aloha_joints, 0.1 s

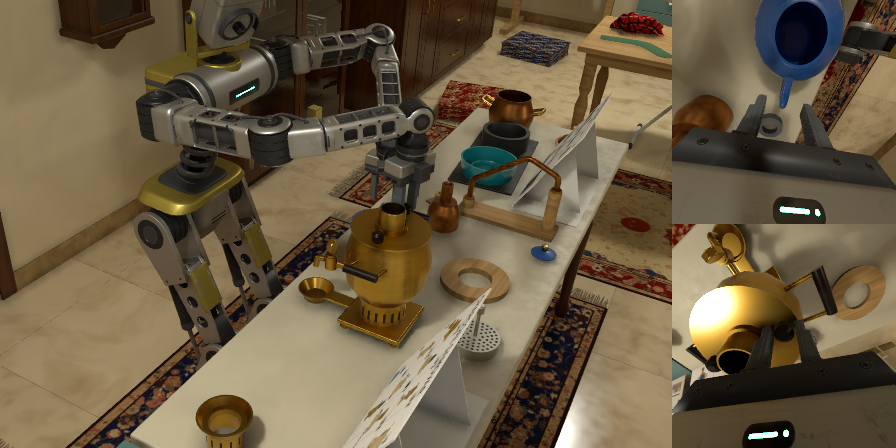R joints 95 7 -85 53 -90 98 -118, 559 -47 272, 0 0 -100, 28 96 0, 31. L joints 100 58 -124 115 -96 65 -31, 378 258 94, -1 1 -100, -100 -2 1, 48. Torso joints 407. Base. Camera 1059 -1326 1056, -39 76 -52, 87 49 5
[1.740, 1.005, -2.164, 2.008, -1.681, 1.134, -0.548, 0.44, 1.664, 0.120, -1.478, 0.919, -1.564, 1.710, -2.052, 0.28, 0.407, 0.000, 0.000, 0.000]

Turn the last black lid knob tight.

[1.740, 1.005, -2.164, 2.008, -1.681, 1.134, -0.549, 0.44, 1.664, 0.120, -1.478, 0.919, -1.564, 1.710, -2.235, 0.00, 0.407, 0.000, 0.000, 0.000]
